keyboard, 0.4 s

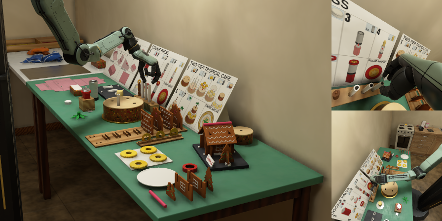R -83 697 2583, 0 100 0, 98 0 -19, 28, tips 20 33 148, 31 80 150, 8 80 150, -13 48 80. Base. Camera 855, 0 32 95, 100 0 0

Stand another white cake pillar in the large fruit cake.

> f35 w1 x6 thumb 0 3 0 index 0 -4 0 middle 0 -5 0 ring 0 0 1
